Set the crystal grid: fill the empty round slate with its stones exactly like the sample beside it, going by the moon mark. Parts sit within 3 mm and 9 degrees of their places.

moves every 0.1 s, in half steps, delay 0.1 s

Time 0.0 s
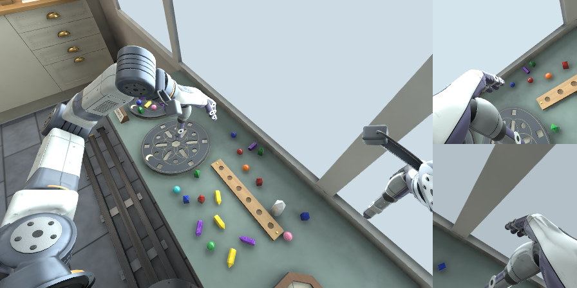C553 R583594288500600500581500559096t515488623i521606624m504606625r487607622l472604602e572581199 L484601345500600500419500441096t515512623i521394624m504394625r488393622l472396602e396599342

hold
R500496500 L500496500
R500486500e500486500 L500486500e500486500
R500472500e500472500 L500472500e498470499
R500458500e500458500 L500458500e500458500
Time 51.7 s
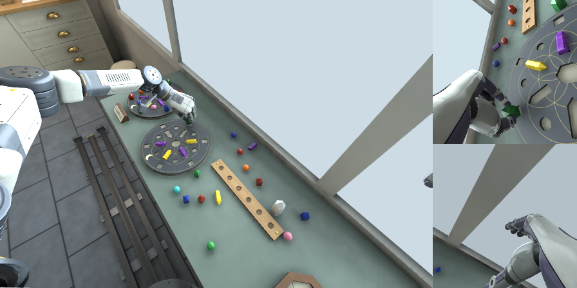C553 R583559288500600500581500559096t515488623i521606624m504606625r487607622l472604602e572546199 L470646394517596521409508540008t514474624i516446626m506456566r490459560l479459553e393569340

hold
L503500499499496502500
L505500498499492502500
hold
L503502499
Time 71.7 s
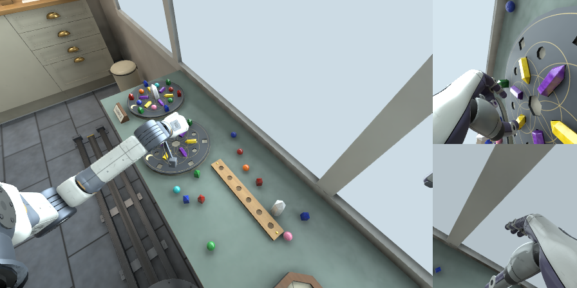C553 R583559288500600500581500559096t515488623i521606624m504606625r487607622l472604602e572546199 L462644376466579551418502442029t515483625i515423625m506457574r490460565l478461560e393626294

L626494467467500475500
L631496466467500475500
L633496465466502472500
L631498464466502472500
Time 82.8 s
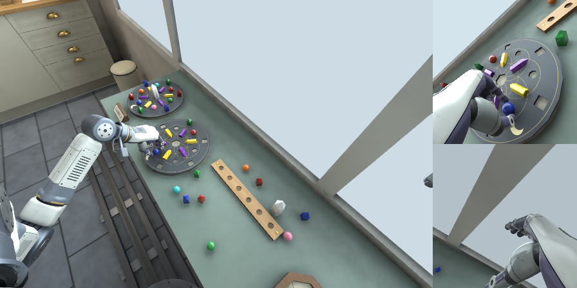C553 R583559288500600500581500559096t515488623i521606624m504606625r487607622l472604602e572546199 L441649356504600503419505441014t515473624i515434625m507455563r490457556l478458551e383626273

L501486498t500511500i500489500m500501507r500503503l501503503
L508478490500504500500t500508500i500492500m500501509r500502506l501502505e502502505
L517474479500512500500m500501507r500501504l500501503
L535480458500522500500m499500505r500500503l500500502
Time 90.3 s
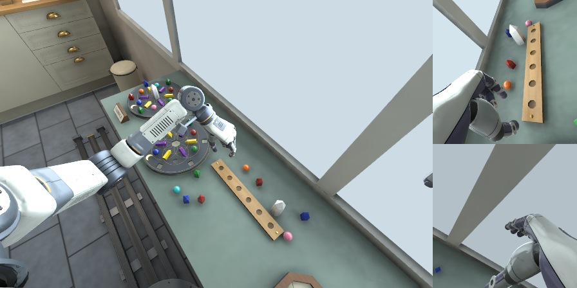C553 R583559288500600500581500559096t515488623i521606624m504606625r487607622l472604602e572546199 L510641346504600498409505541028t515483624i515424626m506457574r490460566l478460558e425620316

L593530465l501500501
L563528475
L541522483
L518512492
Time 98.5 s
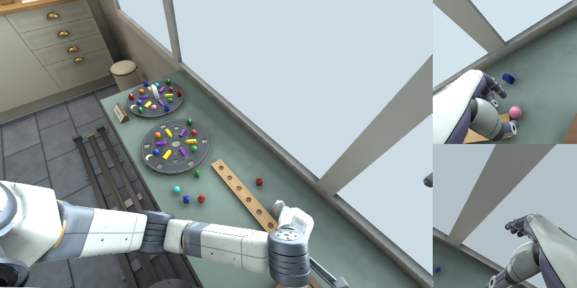C553 R583559288500600500581500559096t515488623i521606624m504606625r487607622l472604602e572546199 L551647282503600504437505422029t515483624i515423625m506456574r490460566l479461560e458630280

hold
hold
L497514501t500495500i500505500
L497526501
L497530501i500505500
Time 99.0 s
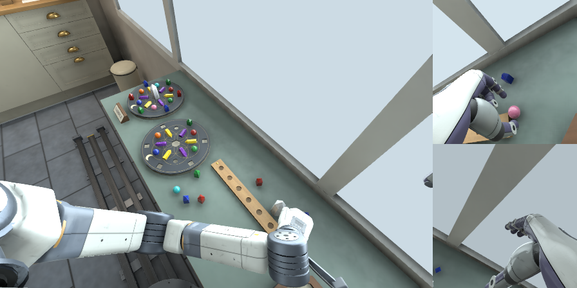C553 R583559288500600500581500559096t515488623i521606624m504606625r487607622l472604602e572546199 L551649283503600504437505422025t515481624i515425625m506456574r490460566l479461560e457630280

L500522500t500496500i500505500
L500514500i500505500
L500508500t500496500i500506500
Lt500496500i500506500
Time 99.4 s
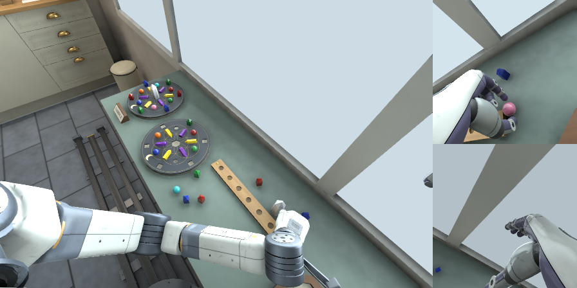C553 R583559288500600500581500559096t515488623i521606624m504606625r487607622l472604602e572546199 L551653283503600504437505422017t515476624i515431626m506456574r490460566l479461560e456631280

Lt499496500i500506500
Lt500496500i501506500
Lt500496500i501506500
Li501504499
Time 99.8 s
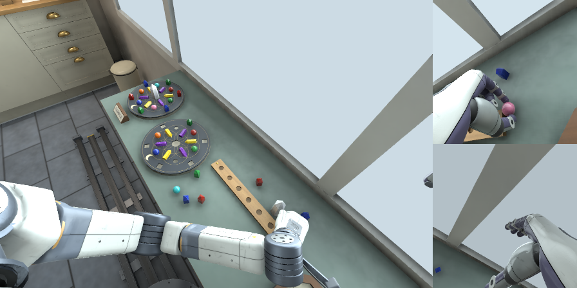C553 R583559288500600500581500559096t515488623i521606624m504606625r487607622l472604602e572546199 L551653283503600504437505422012t515473625i515436626m506456574r490460566l479461560e455631280

Lt501493498i501508497m500500498r500500498l500500498
Lt501489497i501511496m500500497r500500497
L500496500l501500497
L500486500t501487497i501511497m500500497r500500497
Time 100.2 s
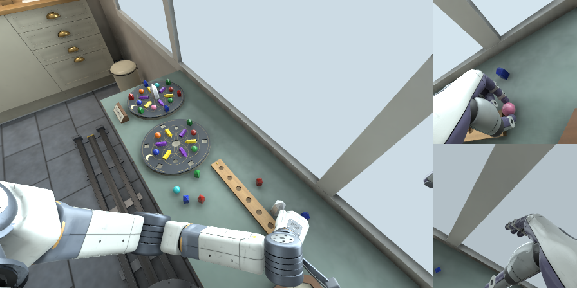C553 R583559288500600500581500559096t515488623i521606624m504606625r487607622l472604602e572546199 L551653283503600504437505422011t515473624i515438625m507456572r490460564l479461558e456631280

L500470500i502511497m500500497r500500497l501499498
L500456500t501488497m500500497l500500498
L495448502500498500500m500500497r500500497l500500498e515492510
L486446510500496500500
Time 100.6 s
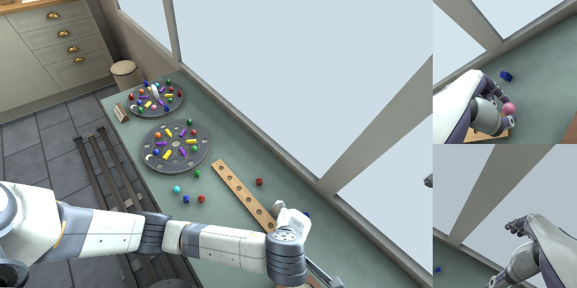C553 R583559288500600500581500559096t515488623i521606624m504606625r487607622l472604602e572546199 L550645283503600504437505422011t515472624i516437625m507456568r490460561l479460555e458630281

L465454523500492500500m500500497r500500497l500499498
L442468540500486500500
L418482557500480500500m500500497r499499498l500499498
L400492571501476503500
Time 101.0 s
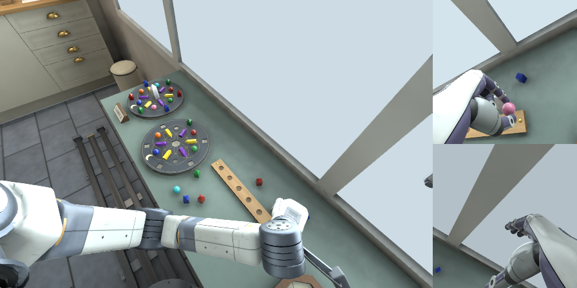C553 R584559288500600500581500559096t515488623i521606624m504606625r487607622l472604602e572546199 L542638288504600504443505418011t515472624i516437625m507456566r491460558l479459553e453631284

L388498579501472503500e417512533
L385502582499470502500m500499498r500499499l500499499e410510534
L384502584500470500500
L382502584500472500500
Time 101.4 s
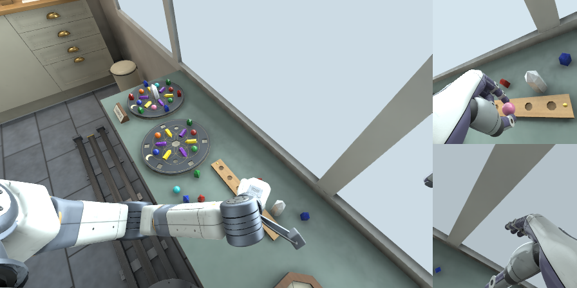C553 R583559288500600500581500559096t515488623i521606624m504606625r487607622l472604602e572546199 L520638304502600504460505409011t515472624i516437625m507455563r490459557l478459552e435633290

L382500584502472501500r500499499
L383500582501470503500e405492519
L383502582499470502500e406486516
L386504581499470502500e407482509
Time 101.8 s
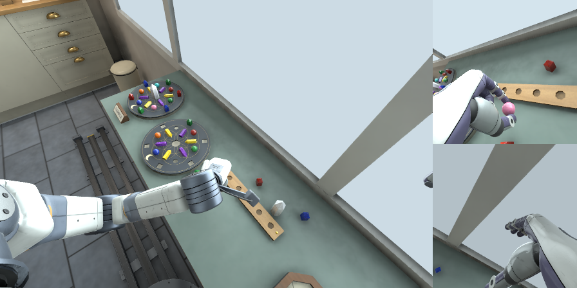C553 R583559288500600500581500559096t515488623i521606624m504606625r487607622l472604602e572546199 L497638321501600505479505402011t515472624i516437625m507455563r490458556l478458551e416632294

L385512582500470500500e404480500
L386522581502472501500
L394532577502474501500
L406536567501476503500
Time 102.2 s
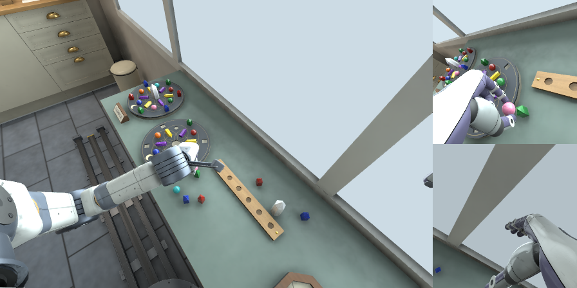C553 R583559288500600500581500559096t515488623i521606624m504606625r487607622l472604602e572546199 L474641338500600505498505400011t515472624i516437625m507455563r490458556l478458551e397627292

L429534550500482500500
L454528532500488500500
L474520518502494501500t502488497i501511497r500499500
L488516508
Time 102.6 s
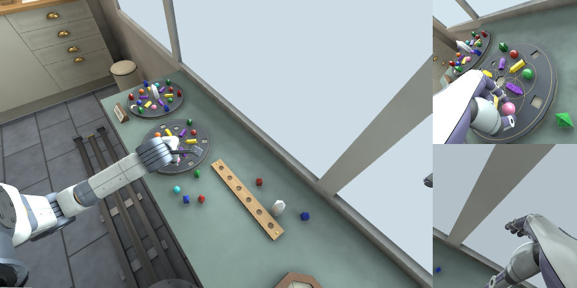C553 R583559288500600500581500559096t515488623i521606624m504606625r487607622l472604602e572546199 L461647347500600505510505401011t515472624i516437626m507455563r490458556l478458551e389626289

L497510503
L500506500
L500504500e498498506
Le498498506
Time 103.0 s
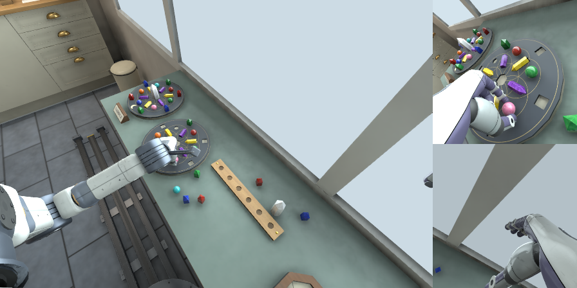C553 R583559288500600500581500559096t515488623i521606624m504606625r487607622l472604602e572546199 L460649348500600505510505401011t516472624i515437626m507455562r490457556l478458551e388625288

hold
hold
L500498500t501494499i501506499
Lt499500500i500501500
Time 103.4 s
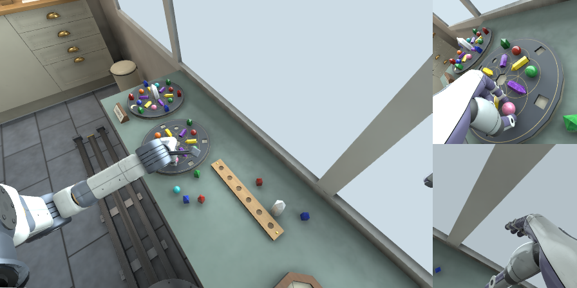C553 R583559288500600500581500559096t515488623i521606624m504606625r487607622l472604602e572546199 L460649348499600505510505401011t516472624i515437626m507455562r490457556l478458551e388625289

L500496500t500502500i500498500
L500494500t500504500i500496500
L500490500t500510499i500488499m500500502r500501502l500501501
L501484498t500511500i500487500m500503504r500500504l500500503
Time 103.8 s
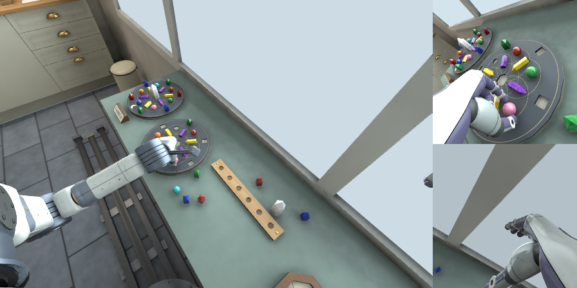C553 R583559288500600500581500559096t515488623i521606624m504606625r487607622l472604602e572546199 L460648348500600505510505401018t516477624i515432626m507455563r490457556l478458551e388625289

L502472490499502504500t499507500i500491500m500501508r500501504l500501504
L505462481499504508500i500497500m500502508r500502506
L511462461499508515500m499500506r500502505l501503504
L514474441498514521500m499500504r500501504l501502503
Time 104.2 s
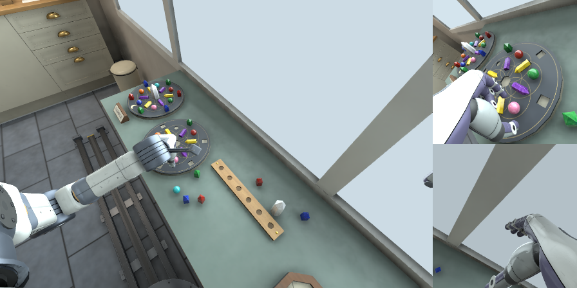C553 R583559289500600500581500559096t515488623i521606624m504606625r487607622l472604602e572546199 L461641342493600505506506400029t515484624i515423626m506457572r490460564l478461557e391625292

L517494421498520527500l501501503e518498520
L520512409501522532500m500499502r500500502e526510499
L518526413501522530500l500500502e535530458
L518532425501518526500e537540431
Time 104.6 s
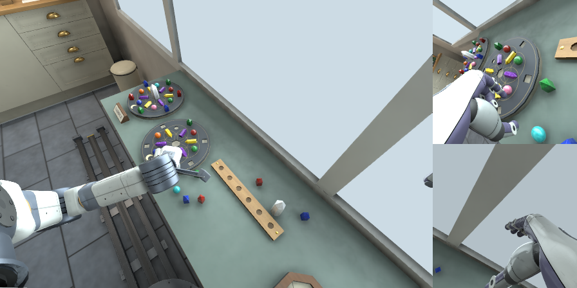C553 R583559289500600500581500559096t515488623i521606624m504606625r487607622l472604602e572546199 L463643325474596508490506401029t515484624i515423626m506456574r490460566l479461559e396628291

L512530447499512519500e524528438
L507522466500508511500e511514461
L501514485500504504500e503506482
Le500502494
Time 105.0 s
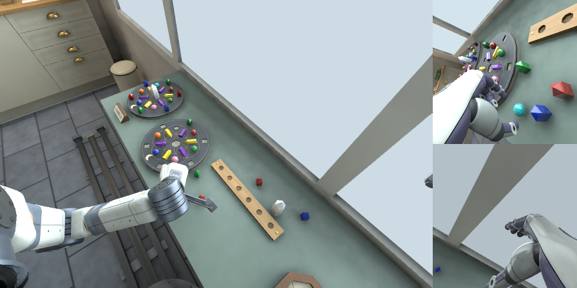C553 R583559288500600500581500559096t515488623i521606624m504606625r487607622l472604602e572546199 L464647319467594510484505401029t515484624i515423626m506456574r490460566l479461560e399632282

hold
hold
hold
L503512499t500495500i500505500e502504479
L503526499e502508460
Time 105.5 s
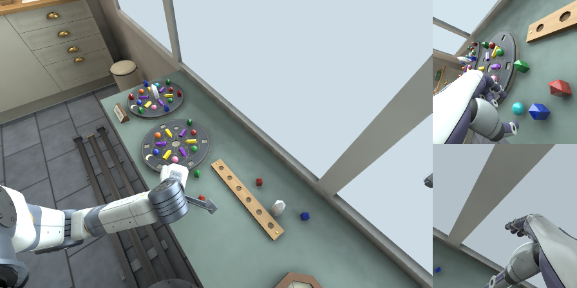C553 R583559289500600500581500559096t515488623i521606624m504606625r487607622l472604602e572546199 L465649319467594510484505401026t515482624i515425626m506456574r490460566l479461560e399632281

L501530498t500495500i500506500e502508456
L500524500t500496500i500506500e500506466
L500514500t500496500i500506500e502504473
L500508500t500496500i500506500e504504478
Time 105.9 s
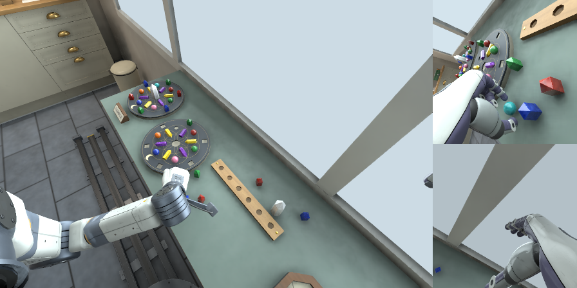C553 R583559288500600500581500559096t515488623i521606624m504606625r487607622l472604602e572546199 L465653319467594510485505401019t515477624i515431626m506456574r490460566l479461560e399633273

Lt500496500i500506500e503502486
Lt500495500i500506500
Lt500495500i500506500
Lt500499499i500503499
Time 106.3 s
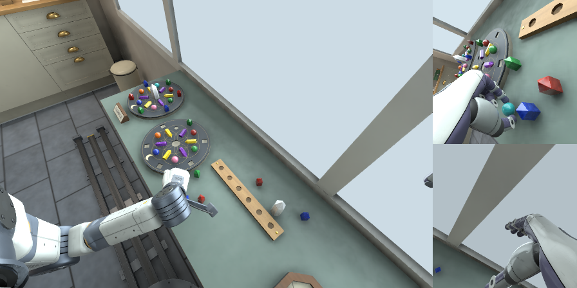C553 R583559288500600500581500559096t515488623i521606624m504606625r487607622l472604602e572546199 L465653319467594510485505401012t515474625i515436626m506456574r490460566l479461560e399634271

Lt500495499i501506498m500500499r500500499l500500499
Lt501491497i502510496m500500497r500500497l501500497
Lt501488497i502511497
L500494506t501488497m500500497r500500497l501499497e505502493
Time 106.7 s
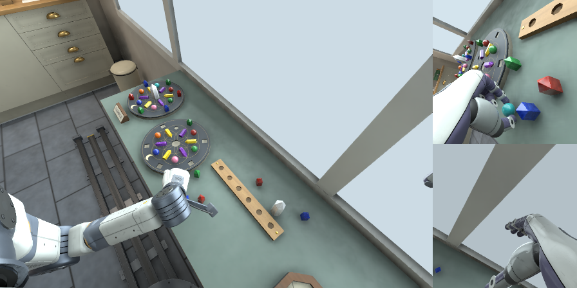C553 R583559288500600500581500559096t515488623i521606624m504606625r487607622l472604602e572546199 L465653319467594510485505401011t515474624i516438625m506456572r490460564l479461557e399634271

L497484518501498498500m500500497r500500497l501500497e515506484
L493470542500496494500m500500497e519506494
L488456570499494491500m500500497r500500497l500500498
L484448603499490487500m500500497r500500497l500500498
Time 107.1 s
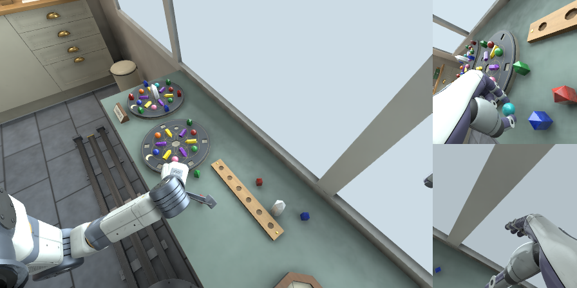C553 R583559288500600500581500559096t515488623i521606624m504606625r487607622l472604602e572546199 L464648327470595509487506401011t515473624i516438626m506456569r491460561l479461555e403635271

L481446628498488482500
L478456641499486480500m500500497r500499497l500499498
L477470645500486478500e524488571
L477492645500484478500m500500497r499499498e518486565
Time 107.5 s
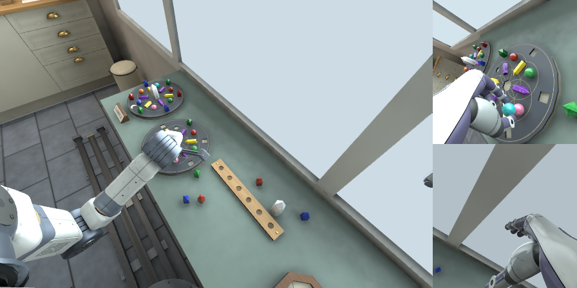C553 R583559288500600500581500559096t515488623i521606624m504606625r487607622l472604602e572546199 L460639357484599505498505400011t515473624i516438626m506456565r491459557l479460552e409634285

L476512647502486479500
L478530635503486482500m500499498r499499499l500499499
L481538617505488482500
L486536587503490486500
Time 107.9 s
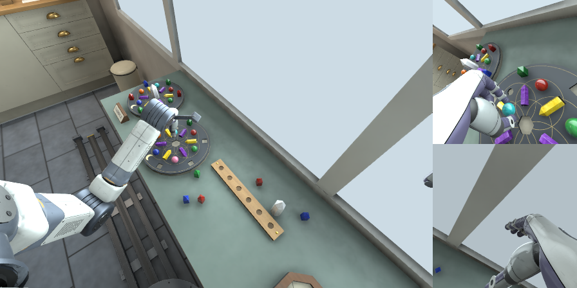C553 R583559289500600500581500559096t515488623i521606624m504606625r487607622l472604602e572546199 L456645383497600504508505400012t515473624i516438626m506455563r490458556l478459551e413631295

L491530557503494493500
L496522533501496496500
L499516515
L499512504
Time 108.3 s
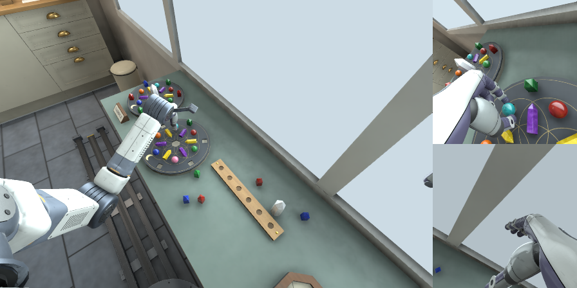C553 R583559288500600500581500559096t515488623i521606624m504606625r487607622l472604602e572546199 L455648389499600504511504401012t515473624i516438626m506455563r490458556l478459551e414630298

L500508500
hold
hold
L500502500
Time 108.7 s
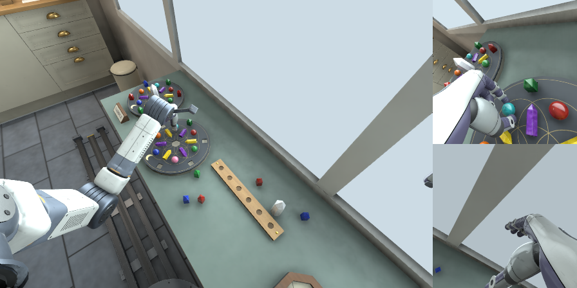C553 R583559288500600500581500559096t515488623i521606624m504606625r487607622l472604602e572546199 L455649389499600505511505401012t515473624i516438626m506455563r490458556l478459551e414630298

hold
L500504500t502489498r500499499l500499500
hold
hold
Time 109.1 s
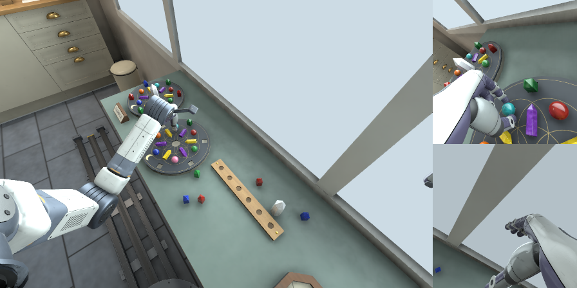C553 R583559288500600500581500559096t515488623i521606624m504606625r487607622l472604602e572546199 L455649389499600505511505401011t516473624i516438626m506455563r490457556l478458551e414630297

hold
L500502500t501492498i500508497
L500500500t500497499i500503499
Lt500501500i500499500
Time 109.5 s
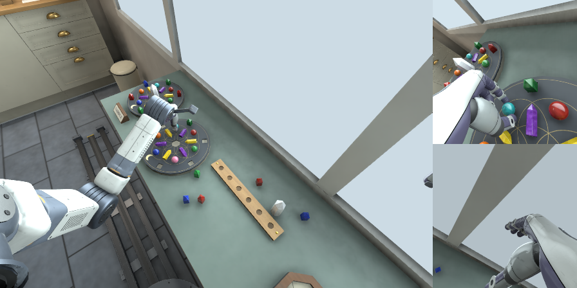C553 R583559288500600500581500559096t515488623i521606624m504606625r487607622l472604602e572546199 L455649389499600505511505401012t516473624i515437625m506455563r490457556l478458551e414630298

L500496500t500503500i501497500
L500490500t500505500i500495500
L503484499t500510500i500488500m500502503r500501504l501502503
L509474493t499506500i499491500m500502507l500501503
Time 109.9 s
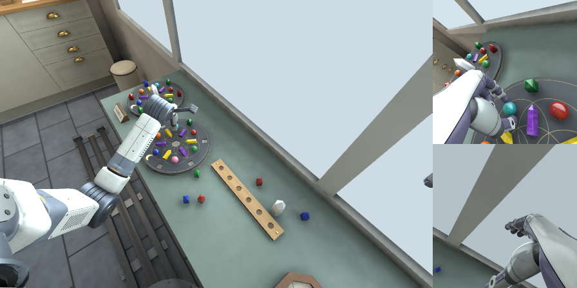C553 R583559288500600500581500559096t515488623i521606624m504606625r487607622l472604602e572546199 L455648389499600505511505401020t516478624i516431626m506455563r490458556l478458551e414630298

L521466484t500502500i500495500m500501509r500502507l500501504
L540470468t500499500r500501504l500501502
L560480454t500499500m500499505l501503504
L582490437r500500502l501502503e537512482
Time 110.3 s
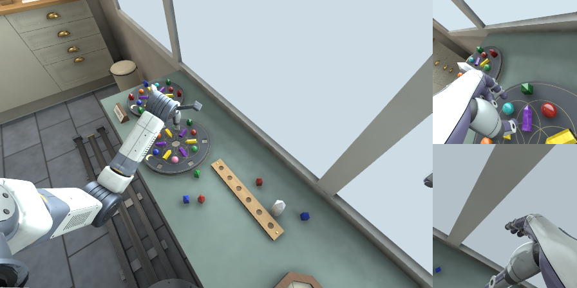C553 R583559289500600500581500559096t515488623i521606624m504606625r487607622l472604602e572546199 L463642383499600505511505401024t515480624i516426626m506456572r490459562l478460556e418630298

L594496427m500500502r500500502l501501503
L601500421502500501500r500500502
L603500420r500500502
L603500420l500499501e553506479
